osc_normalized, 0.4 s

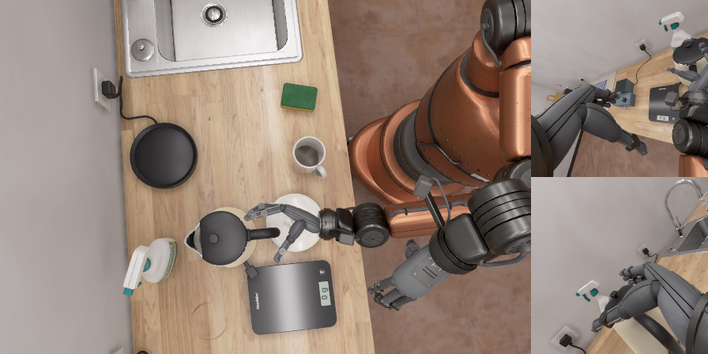R 672 -296 275, 96 -26 -3, -26 -96 -3, 81, tips 13 -10 103, 18 89 104, 3 90 105, -11 90 102. L 579 -105 431, 0 0 -100, -100 0 0, 81, tips 13 10 103, 18 -89 104, 3 -89 105, -11 -90 102. Camera 667 -303 1086, -11 -8 -99, -63 78 1

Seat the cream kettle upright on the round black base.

[-0.184, 0.078, -0.480, -0.054, -0.028, -0.168, -1.00, 0.000, 0.000, 0.000, 0.000, 0.000, 0.000, 0.000, 0.000, 0.000, 0.000, 0.000, 0.000, -0.001, 0.004, -0.002, 0.000, 0.000, 0.000, -1.00, 0.000, 0.000, 0.000, 0.000, 0.000, 0.000, 0.000, 0.000, 0.000, 0.000, 0.000, 0.000]
